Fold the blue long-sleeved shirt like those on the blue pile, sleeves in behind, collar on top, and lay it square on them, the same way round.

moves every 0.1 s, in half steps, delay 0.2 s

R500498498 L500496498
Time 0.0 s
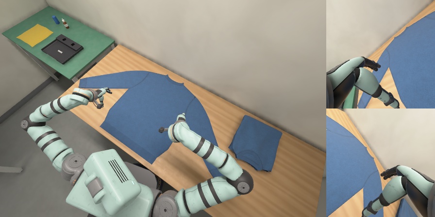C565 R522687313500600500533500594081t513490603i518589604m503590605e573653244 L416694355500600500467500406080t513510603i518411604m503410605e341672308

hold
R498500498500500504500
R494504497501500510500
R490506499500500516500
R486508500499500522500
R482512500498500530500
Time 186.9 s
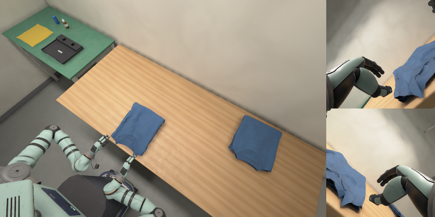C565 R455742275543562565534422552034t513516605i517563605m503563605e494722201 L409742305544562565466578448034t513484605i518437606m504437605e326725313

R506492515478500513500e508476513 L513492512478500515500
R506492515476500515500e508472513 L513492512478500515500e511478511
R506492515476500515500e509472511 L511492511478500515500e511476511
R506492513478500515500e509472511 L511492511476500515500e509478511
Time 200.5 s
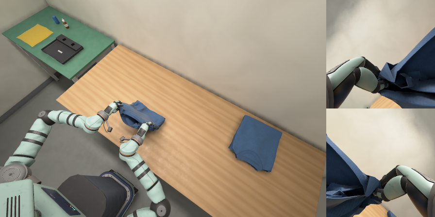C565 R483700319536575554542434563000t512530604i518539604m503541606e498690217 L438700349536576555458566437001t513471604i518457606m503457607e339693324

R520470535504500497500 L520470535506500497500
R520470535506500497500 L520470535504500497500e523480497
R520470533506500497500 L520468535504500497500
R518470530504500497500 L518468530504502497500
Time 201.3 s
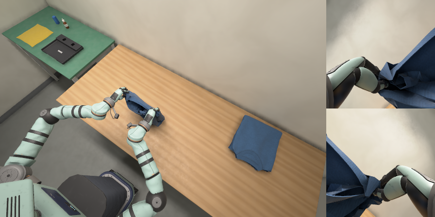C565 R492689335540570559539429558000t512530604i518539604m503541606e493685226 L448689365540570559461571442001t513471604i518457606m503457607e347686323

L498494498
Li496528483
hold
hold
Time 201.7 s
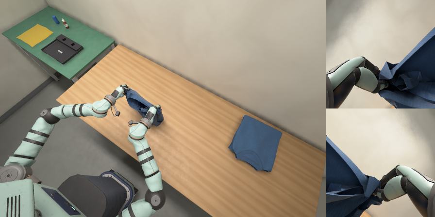C565 R494687337540569560539428558000t512530604i518539604m503541606e492684227 L449687367540569560461572443001t513471604i518457606m503457607e348685323

L498496498m502517490
hold
hold
Lt505462478
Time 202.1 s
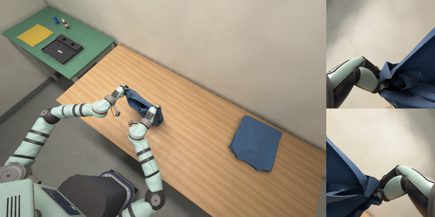C565 R494687337540569560539428557000t512530604i518539604m503541606e492684227 L449687367540569560461572443001t513471604i518457606m503457607e348685323

hold
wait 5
R498488498 L498488498
R498480498 L498480498
R498472498502500498500 L498474498502500498500
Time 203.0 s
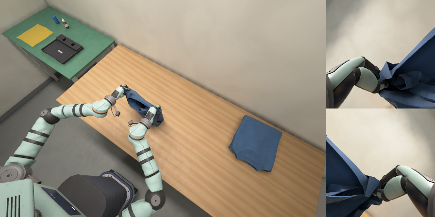C565 R494687337540569560539428557000t512530604i518539604m503541606e492684227 L449687367540569560461572443001t513471604i518457606m503458607e348685323

R500466498e498482504 L498466498
R500462498502500498500e495478505 L498460500502500498500e508480499
R498458498504500498500 L498458500502498496500e508478497
R498456498504500498500 L498456498504498497500
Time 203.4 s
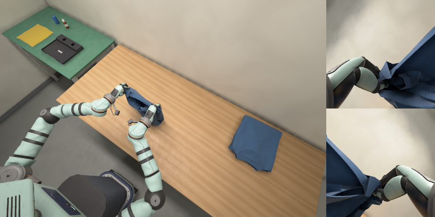C565 R494683337541568560538427557000t512530604i518539604m503541606e492681227 L449683368541569560461573443001t513471604i518457606m503458607e348683323

R498456498 L498456496504500498500
R498456498502500498500 L498456498
R498458496504500497500 L498456498502500496500
R498460496 L496460498504500497500
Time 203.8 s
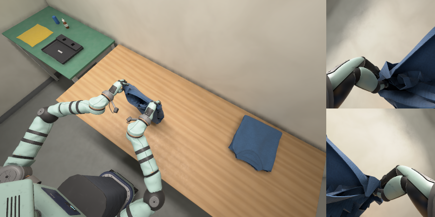C565 R494675338541567562537426556000t512530604i518539604m503541606e491677228 L449675368541567562463574444001t513471604i518457606m503457607e349679322

R498464496502500498500 L497464496
R497470496502500498500 L497470496502500498500
R498478496502500498500 L498478498502500498500
R498488498 L498486498
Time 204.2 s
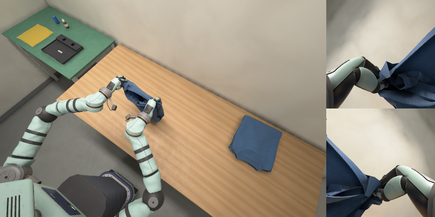C565 R494666338542565563536424554000t512530604i518539604m503541606e490674228 L449666368542565563464576446001t513471604i518457606m503457607e350675322

hold
hold
hold
hold
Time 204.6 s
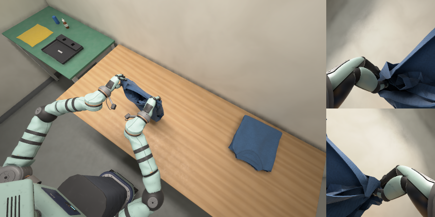C565 R494663338543564564536423553000t512530604i518539604m503541606e490673228 L449663368543564564464577447001t513471604i518457606m503457607e350674321

hold
R498494496
R499494494
hold
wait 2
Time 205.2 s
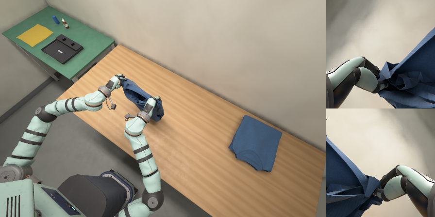C565 R494663337543564564536423553000t512530604i518539604m503541606e490673228 L449663368543564564464577447001t513471604i518457606m503457607e350674322

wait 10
B501496500
B503491500
B505486500
B506481500
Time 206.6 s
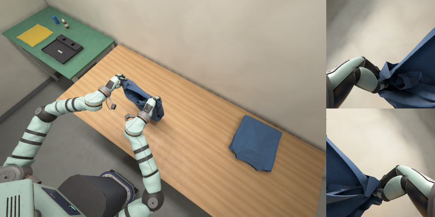C565 R494663337543564564535423554000t512530604i518539604m503541606e491673228 L449663368543564564464577447001t513471604i518457606m503457607e351674321

B508475500
B510470500
B512465500
B513461500
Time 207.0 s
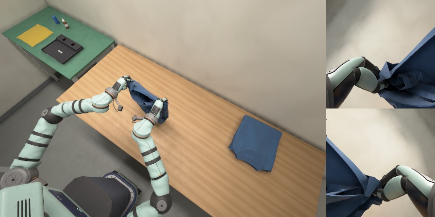C565 R504663335543564564536423554000t512530604i518539604m503541606e499673226 L460663365543564564464577447001t513471604i518457606m503457607e359674319

B514457500
B516452500
B517448500
B518445500
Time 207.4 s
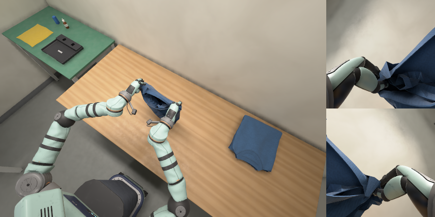C565 R523663330543564563536423554000t512530604i518539604m503541606e517673221 L478663360543564564464577447001t513471604i518457606m503457607e377674314

B519442500
B520439500
B521436500
B522435500
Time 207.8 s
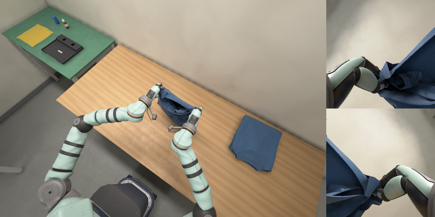C565 R548663323543564564536423553000t512530604i518539604m503541606e541673214 L503663353543564564464577447001t513471604i518457606m503457607e401674308

B522433500
B522432500
R498496496 B523431500
B523431500
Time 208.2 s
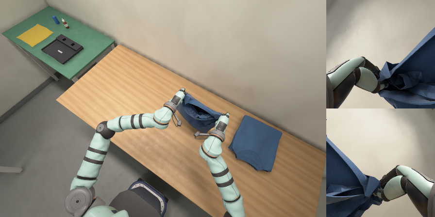C565 R574663316543564564536423554000t512530604i518539604m503541606e571673207 L529663346543564564464577447001t513471604i518457606m503457607e431674300

B522431500
B522432500
B523433500
B522434500
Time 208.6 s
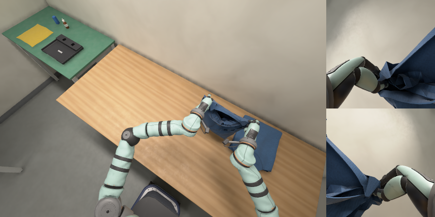C565 R609663306543564564536423554000t512530604i518539604m503541606e602673198 L565663337543564564464577447001t513471604i518457606m503457607e462674291

B521436500
B520438500
B519441501
B519444501
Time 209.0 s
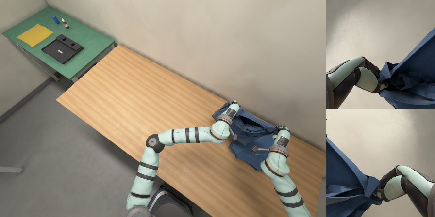C565 R639663299543564564536423553000t512530604i518539604m503541606e631673190 L594663329543564564464577447001t513471604i518457606m503457607e491674283

B518447500
B516452500
B514456500
B513459500
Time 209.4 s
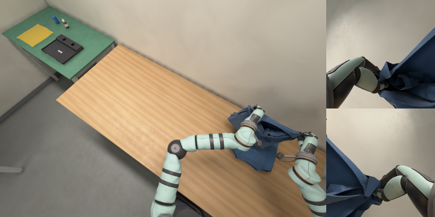C565 R661663293543564564536423553000t512530604i518539604m503541606e657673184 L616663323543564564464577447001t513471604i518457606m503457607e517674277

B512464500
B510469500
B509474500
B507479500
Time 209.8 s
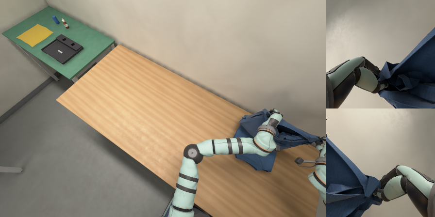C565 R681663287542564564536423553000t512530604i518539604m503541606e676673179 L636663317542564564464577447001t513471604i518457606m503457607e535674272

B505484500
B503490500
B502496500
hold
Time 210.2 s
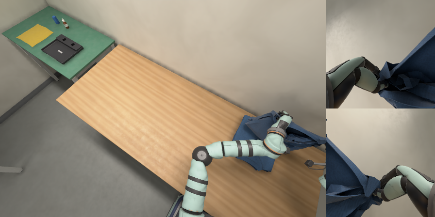C565 R690663285542564564536423554000t512530604i518539604m503541606e685673176 L645663315542564564464577447001t513471604i518457606m503457607e545674269

hold
hold
hold
hold
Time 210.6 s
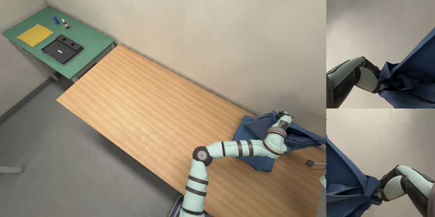C565 R690663285543564564535423554000t512530604i518539604m503541606e687673176 L645663316543564564464577447001t513471604i518457606m503457607e546674269

hold
hold
hold
hold
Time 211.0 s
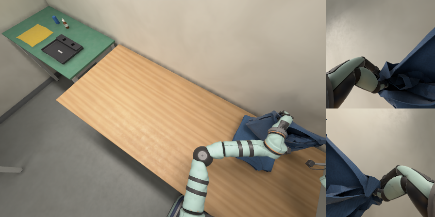C565 R690663285543564564536423554000t512530604i518539604m503541606e687673176 L645663315543564564464577447001t513471604i518457606m503457607e546674269

hold
hold
hold
hold
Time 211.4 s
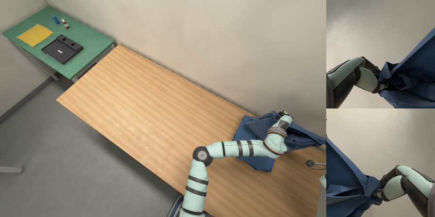C565 R690663285543564564536423554000t512530604i518539604m503541606e686673176 L645663315543564564464577447001t513471604i518457606m503457607e546674269

hold
hold
hold
hold
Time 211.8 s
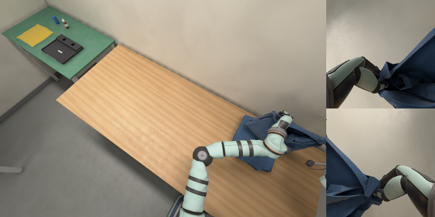C565 R690663285543564564536423554000t512530604i518539604m503541606e686673176 L645663315543564564464577447001t513471604i518457606m503457607e546674269

hold
hold
hold
hold
hold
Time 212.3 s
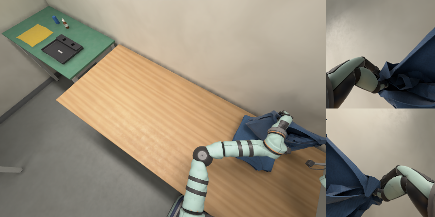C565 R690663285543564564536423554000t512530604i518539604m503541606e686673176 L645663315543564564464577447001t513471604i518457606m503457607e546674269

hold
R500496502 L500496502
R501496506 L501496506
R503496512502500498500 L501496510502500498500
R502496516 L502496514
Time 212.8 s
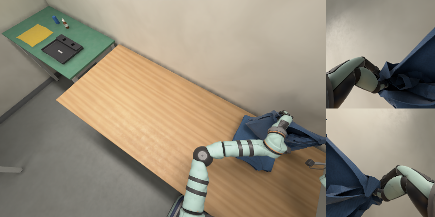C565 R690663286543564564536423554000t512530604i518539604m503541606e686673176 L646663316543564564464577447001t513471604i518457606m503457607e546674269

R506498519502498498500 L504498519502498498500
R508498521 L504498519
R508498521502500498500 L506498519504500498500
R506496519504500498500 L506498519504500498500
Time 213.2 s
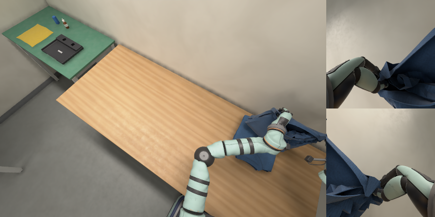C565 R692664290543563565534422553000t512530604i518539604m503541606e684673179 L647664320543563565465578447001t513471604i518457606m503457607e548675268

R506498519 L504498519
R508498519502500498500i496476484 L504498519502498498500
R508500519502498498500 L506498517
R508500517502498498500 L508498517502500498500
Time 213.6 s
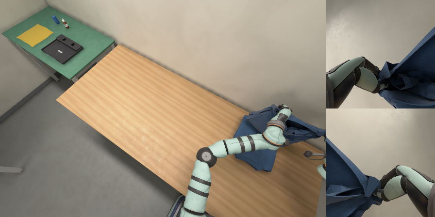C565 R694664296543562566534421552000t512530604i518539604m503541606e681674182 L648664325543562566466579448001t513471604i518457606m503457607e551675268

R508498517504500498500 L508500517504500498500
R508498517504500498500 L506500517
R508500517 L506500515502498498500
R510500517502500498500 L508498515502498496500
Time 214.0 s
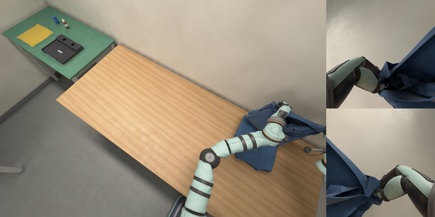C565 R696665301543560567533420550000t512530604i518539604m503541606e678674186 L651665330543560567467580450001t513471604i518457606m503457607e554675266

R508502515 L510500515
R508502513504500498500 L508502515502500498500
R510504513504500497500 L508504513504500498500
R508506513 L508506515
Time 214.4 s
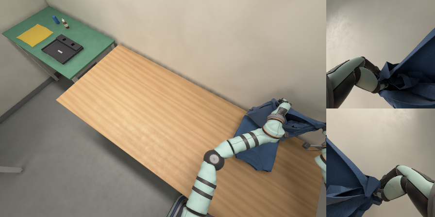C565 R699666306544559568532419550000t512530604i518539604m503541606e673674190 L653666335544559568468581450001t513471604i518457606m503457607e559675265

R508508513502500498500 L508508513502500498500
R508510513 L507510511
R507510511502500498500 L507510511502500498500
R505510507 L505508509504500498500
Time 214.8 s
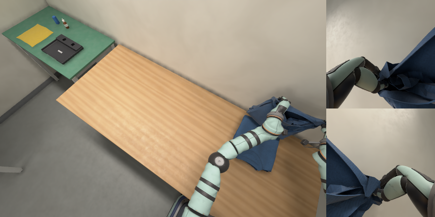C565 R701668310544557569531418548000t512530604i518539604m503541606e668674194 L656668339544558569469582451001t513471604i518457606m503457607e564676262

R504508502502500498500 L501506506
R500502498 L500504502
hold
R495498489
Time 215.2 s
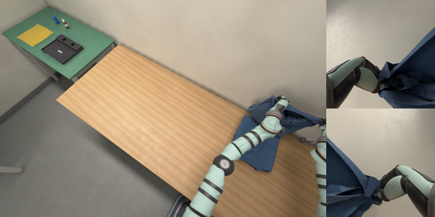C565 R703671313545556570530417547000t512530604i518539604m503541606e659675199 L658671342544556570469583453001t513471604i518457606m503457607e569676259

L495496493
hold
hold
hold
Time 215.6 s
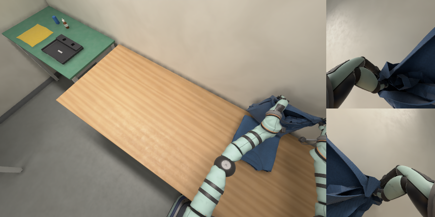C565 R704671314545556570530417547000t512530604i518539604m503541606e656674201 L658671342544556570469583453001t513471604i518457606m503457607e570676258

hold
R495502489 L495502493
R495510487 L495510493
R495518487 L495518491
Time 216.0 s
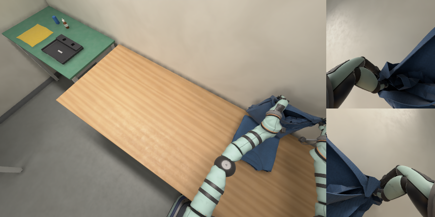C565 R704671314545556570530417547000t512530604i518539604m503541606e656674201 L658671342544556570469583453001t513471604i518457606m503457607e570676258

R495524487 L493522491
R492522485 L490520487
R486520480500500502500 L486520482498500500500e480514514
R481518472498500502500e542514473 L481516475
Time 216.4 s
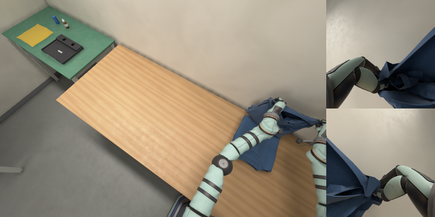C565 R703676313545556570530417547000t512530604i518539604m503541606e661678198 L658677342544556570469583453001t513471604i518457606m503457607e569679260

R478514465498498502500 L480514467498500502500
R478514465498498502500 L478514465496500502500
R480514465496500503500 L478514467496500502500
R480514467 L478512469498500502500
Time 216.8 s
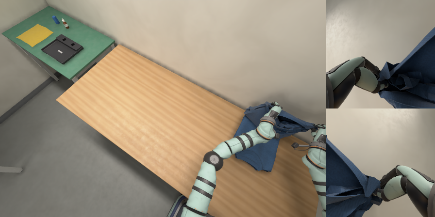C565 R700681307544557569531418548000t512530604i518539604m503541606e672681192 L654681336544558569469582451001t513471604i518457606m503457607e560683264

R479512471496500502500 L479512471498500502500
R481514472 L479514471498500502500
R481512472498498502500 L479512471496500502500
R479512471498500504500 L479512471496500503500e479506506
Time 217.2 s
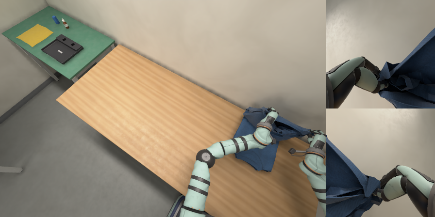C565 R695685301543560567532420551000t512530604i518539604m503541606e679685186 L650685330543560568468580449001t513471604i518457606m503457607e553687267

R479512471496500503500 L481512472e479504506
R481514472 L481514474498500502500
R481514474498500502500 L481514474496500502500
R481514474498500502500e509506489 L481514474496500502500
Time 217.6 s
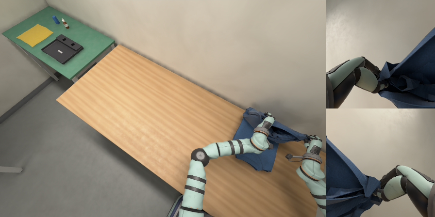C565 R691688295542562566533422553000t512530604i518539604m503541606e683688182 L646689324542562566467578448001t513471604i518458606m503458607e547689269

R483516474496500502500 L481516474498500502500
R483518474 L483516474498500502500
R483518476498500502500 L483518476498500502500
R483518476498500504500 L483518476498500502500
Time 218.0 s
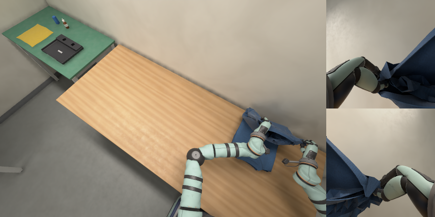C565 R687693290541564565534423554000t512530604i518539604m503541606e686690178 L642693319541564565466577446001t513471604i518458606m503458607e542692270

R485520476 L483520478498500502500
R485522478498500502500 L485522478498500502500
R483524478496500502500 L485522478498500502500e488510499
R485522478 L485522478496500502500e488508499
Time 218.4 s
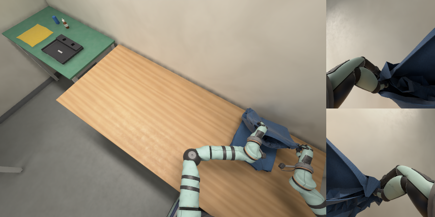C565 R684698285540566564536425555000t512530604i518539604m503541606e687694175 L638698314540566564465575444001t513471604i518458606m503458607e538696270

R485522478498500502500 L485524478496500502500
R485524478498500502500 L485524478498500502500
R486526480498500502500 L486524480498500502500
R488526480496500502500 L488526480498500502500
